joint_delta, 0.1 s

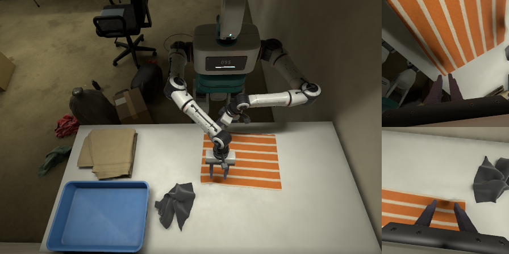R joints 104 2 -118 54 102 -65 54, 655 -40 896, 32 -1 -95, -5 -100 -1, 55. L joints 89 26 -90 112 -90 65 -30, 385 -49 898, 2 -43 -90, 90 -39 20, 19. Torso joints 309. Base. Camera 911 -115 1869, -48 -6 -88, -3 100 -5

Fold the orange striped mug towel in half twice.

R510480496502493506525500 L526515497528486525465505 B500500500
